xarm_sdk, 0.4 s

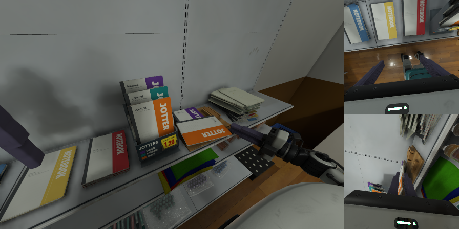R 357 -468 58, 96 28 -5, -3 -8 -100, 16. L 334 166 263, 0 0 -100, 0 -100 0, 128. Base. Head -28 36. Camera 147 -41 416, 71 -38 -59, -47 -88 0
right.set_servo_cartesian([356.9, -467.7, 58.2, -92.8, -4.0, -73.5])
right.set_gripper_position(106)
left.set_servo_cartesian([333.6, 165.9, 262.8, 180.0, 0.0, 0.0])
left.set_gripper_position(850)
base.move(0.0, 0.0, 0.0)
head.move(-27.9, 36.2)

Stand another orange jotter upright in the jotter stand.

right.set_servo_cartesian([354.4, -469.0, 50.6, -89.8, 0.1, -78.0])
left.set_servo_cartesian([333.7, 165.7, 263.1, 180.0, 0.0, 0.0])
base.move(-0.1, 0.0, 0.0)
head.move(-27.8, 36.3)
